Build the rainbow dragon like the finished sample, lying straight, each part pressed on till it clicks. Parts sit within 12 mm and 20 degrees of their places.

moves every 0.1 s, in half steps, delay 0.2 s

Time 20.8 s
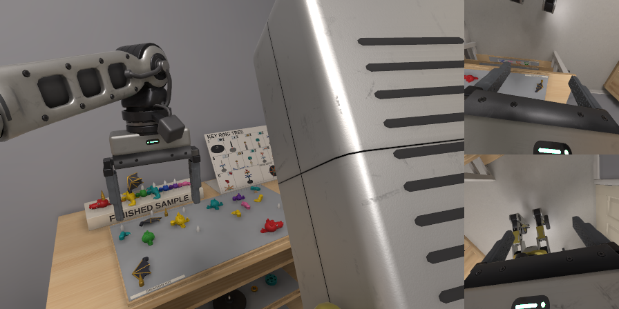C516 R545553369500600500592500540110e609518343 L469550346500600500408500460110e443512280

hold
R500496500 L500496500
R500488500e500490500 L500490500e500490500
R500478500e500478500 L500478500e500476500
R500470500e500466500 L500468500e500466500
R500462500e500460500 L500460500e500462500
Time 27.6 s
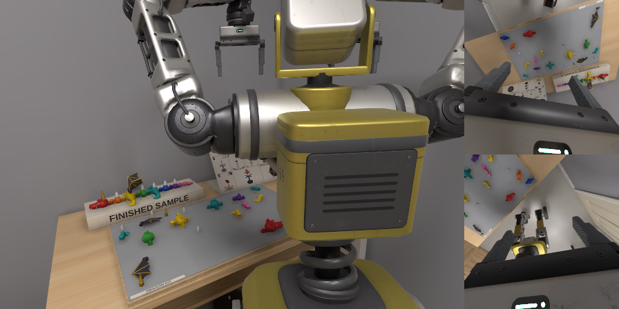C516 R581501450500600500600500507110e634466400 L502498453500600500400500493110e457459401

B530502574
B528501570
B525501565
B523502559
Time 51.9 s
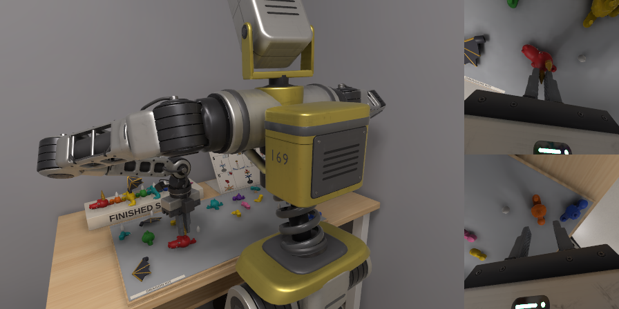C516 R552615474500600500593500464043e615527483 L457616431500600499569501573011e405538386

L500512500
L501512499
L500514500
L500522500
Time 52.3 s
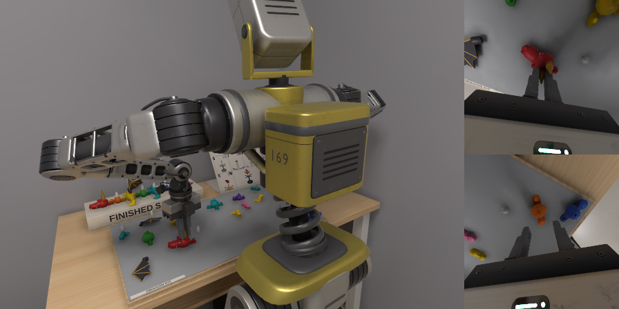C516 R552615474500600500593500464043e615527483 L457618430499600499569501572011e406539386

L500526500
L500530500
hold
hold
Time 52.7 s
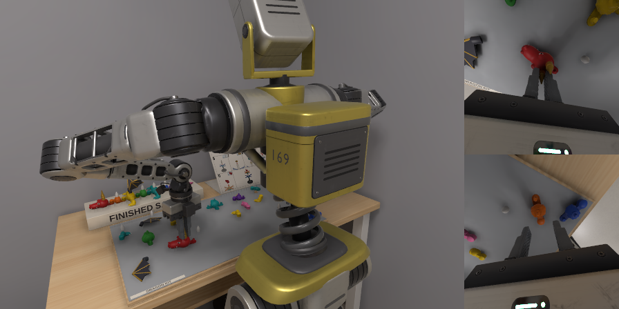C516 R552615474500600500593500464043e615527484 L457618430499600499569501572011e406539386

L500516500
L500504500
L500496500
L500488500
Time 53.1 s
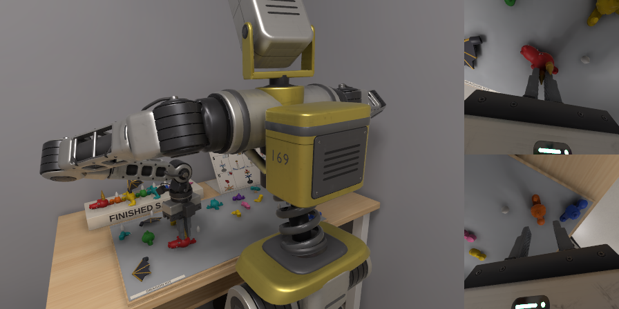C516 R552616474500600500593500464043e615527484 L457618430499600499569501572011e406540386

hold
hold
hold
R500512500501502499500 L500506500
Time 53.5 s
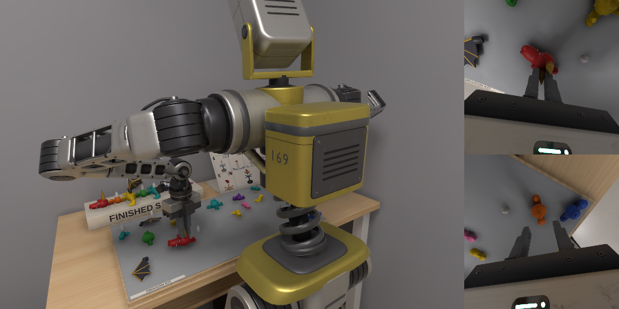C516 R552615474500600500593500464043e616527483 L457617430499600499569501572011e405539386

R500524500 L500512500
R500532500 L500510500
R500536500 L500504500
R500532500
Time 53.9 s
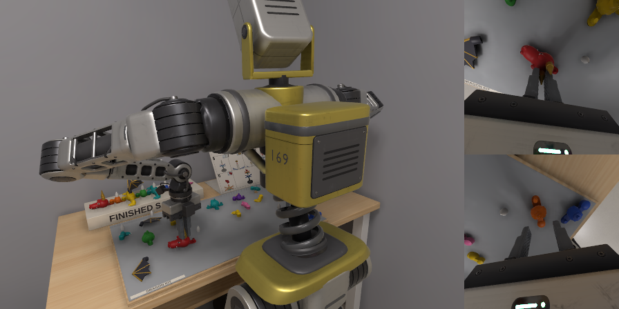C516 R552619474500600500593500463043e614528484 L457618430500600499569501572011e406540386

R500520500
R500512500
R499508499500500500460 L500502500500500500527
R500504500500500500460
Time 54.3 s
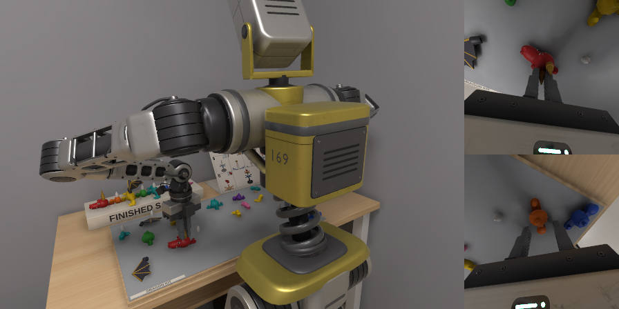C516 R552625474500600500593500463043e611531486 L457618430500600499569501572011e406540386

R500500500500500500470
hold
R500498500
R499484501 L500490500
R497466500 L500476500
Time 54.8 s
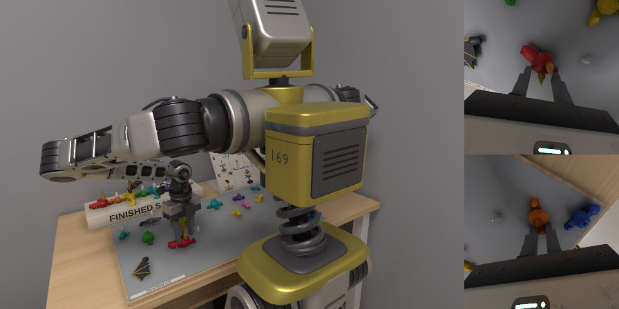C516 R552625474500600500593500464016e611531486 L457619430500600499569501572038e406540386

R481448490500506500500 L496456501e492472497
R457440482500512500500 L485444508e488460492
R428458470500518500500 L452458521
R402480459500526500500e387514557 L417482536499500499500
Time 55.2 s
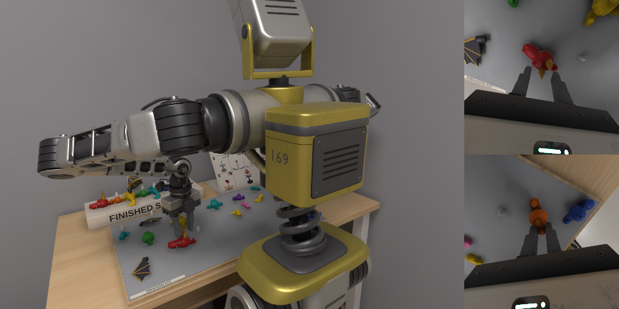C516 R550618473500600500592500462016e612529486 L456613431499600499569501572038e405537385

R391488455499530499500 L400500543
R390488453499530501500 L395508545
R391490452499530501500 L397514543
R392490454500530500500 L398516545
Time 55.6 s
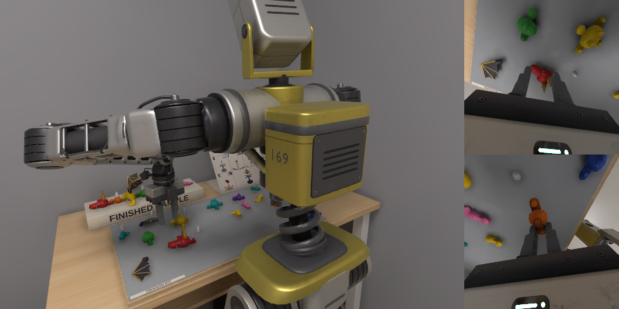C516 R530612465501600500584499446016e590531496 L441608438500600499569501572038e403531381

R391490455501528501500e374520494 L398518545
R390490453500528503500e381516483 L397520543
R390488453499530501500 L400518543
R392488454500530500500 L405516541
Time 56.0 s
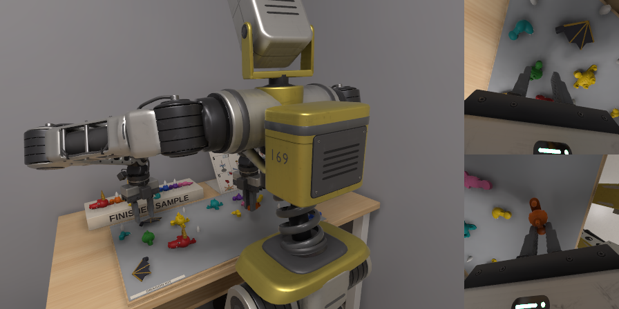C516 R506609455501600500570500428016e562537497 L418611447501600499569501572038e403532382

R392488454501528501500 L424514532501500501500
R392492454500528503500 L446510524
R398502457500526500500 L471504512
R407514462500524500500
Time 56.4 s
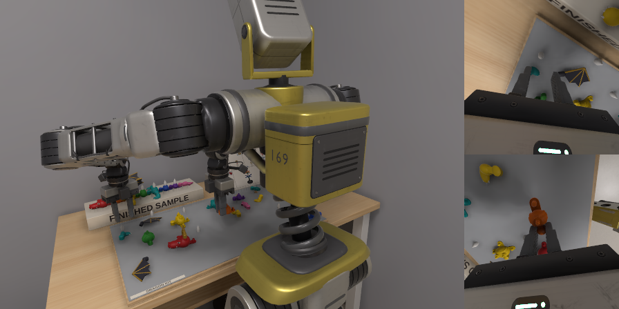C516 R482607444501600500552500414016e537541489 L397615456501600499569500572038e406534389

R442532474500516503500
R476546491
R496552501
R500548500
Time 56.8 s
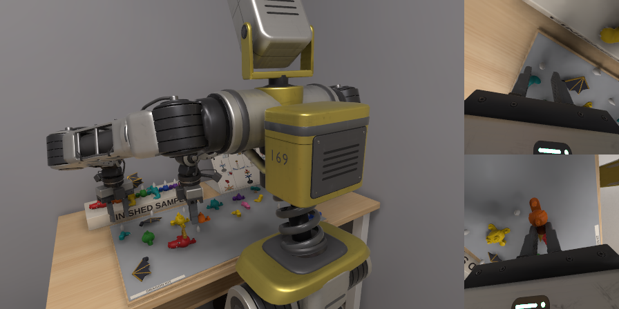C516 R463610436501600500536499407016e521544477 L394615457500600499569500572038e406535391

R500536500
R501524501
R501512501
hold
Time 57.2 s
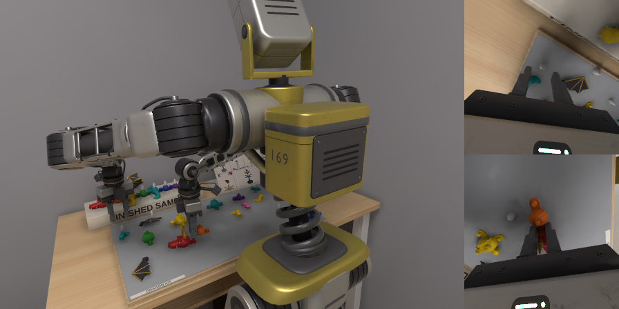C516 R462620436500600500536500407016e521549474 L394615457500600499569501572038e406535391

hold
hold
R499504499500502500500
R497510497
R499514499
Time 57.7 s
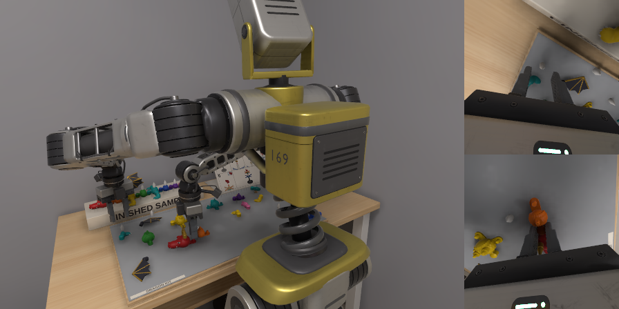C516 R463621436500600500536500407016e522550474 L394615457500600499569501572038e406535391

R500514500
R499512499
R499510499
R500508500
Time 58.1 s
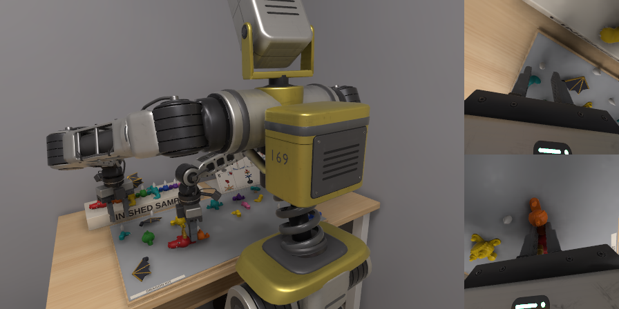C516 R462624435500600500535500406016e521551473 L394615457500600499569501572038e406535391

R500510500
R500516500
R500522500
R500528500
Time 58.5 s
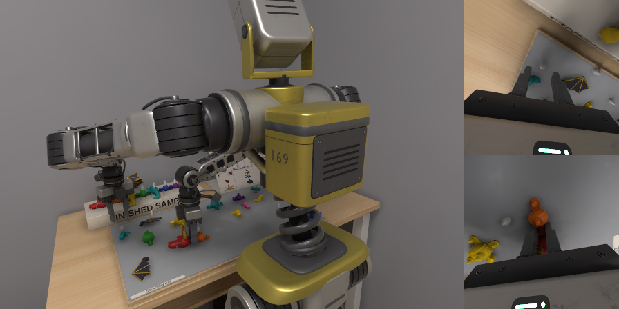C516 R462625435500600500535500406016e521552472 L394615457500600499569501572038e406535391

R500532500
hold
R500530500
R500518500
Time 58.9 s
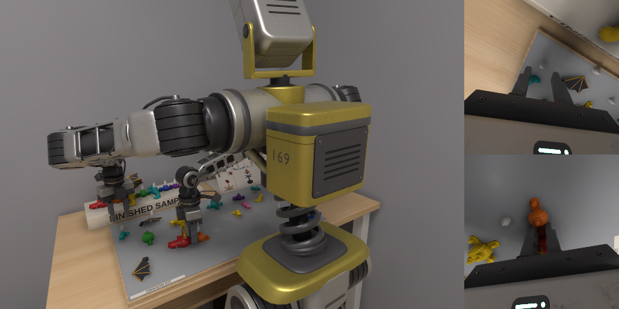C516 R462626435500600500535500406016e521552472 L394615457500600499569501572038e406535391

R500506500 L499502501
R500498500
R500490500
R500490500
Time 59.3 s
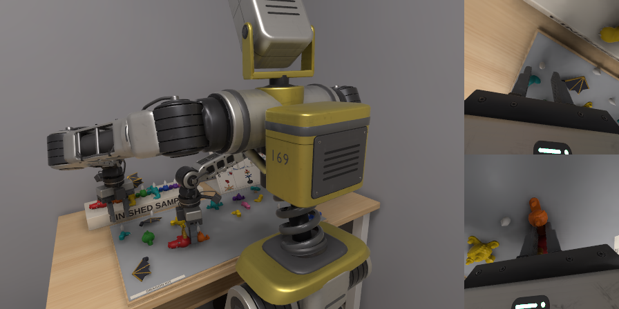C516 R462626435500600500535500406016e521552472 L394616457500600499569501572038e406535391

R500494500
hold
hold
R500506500 L501512501
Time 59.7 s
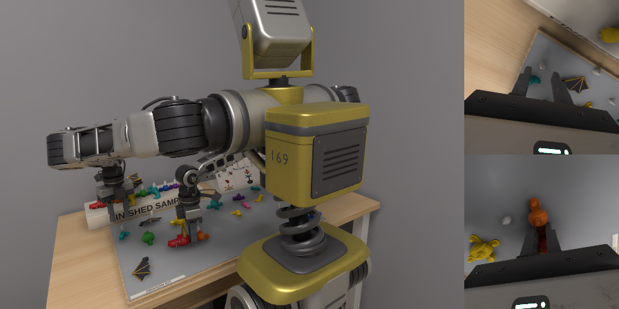C516 R462624435500600500535500406016e521551473 L394615458500600499569501572038e406535391

R500510500 L501526501
R500508500 L503536500
R500504500 L500540500
L500532500
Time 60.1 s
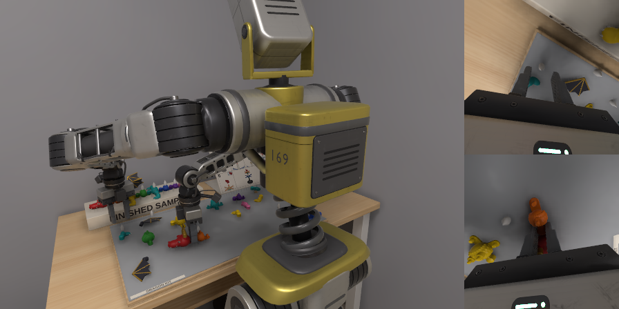C516 R462625435500600500535500406016e521552472 L394618458500600499569501572038e407537392

L500522500
L499512499
R500502500500500500527 L500508500501500499462
hold
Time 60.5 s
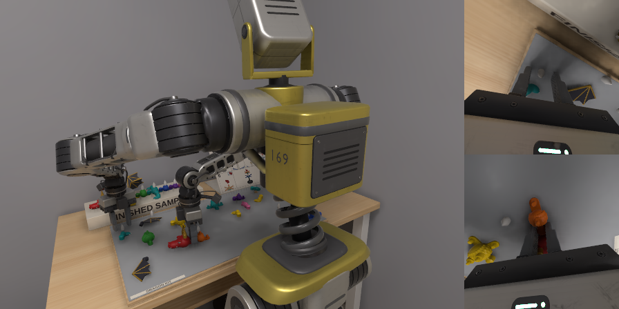C516 R462626435500600500535500406016e521552472 L394625458500600499569501572038e409540394

L500502500
R500500500
R500498500
R500488500
R500476500
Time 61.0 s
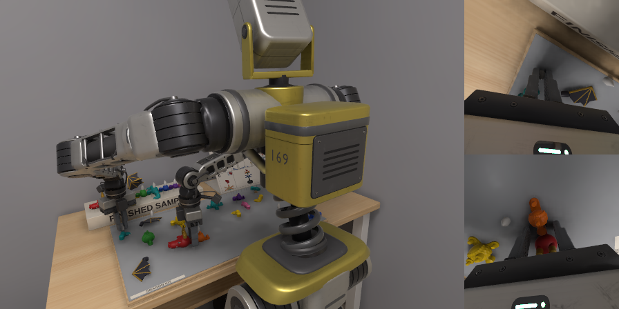C516 R462626435500600500535500406043e521552472 L394626458501600500569500572011e409541394

R500456500
R501438501 L500498500
R508430512500498500500 L500486500
R518434524500492500500 L504470499
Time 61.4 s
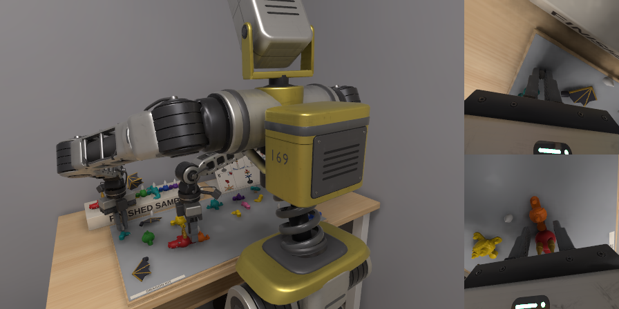C516 R462620435500600500535500406043e521549474 L394626458501600500569500572011e409541394

R542462551500484500500 L530458492
R562494576499476499500 L561456484
R572508588499472499500 L586462477e483470469
R572510588501470499500 L599470474
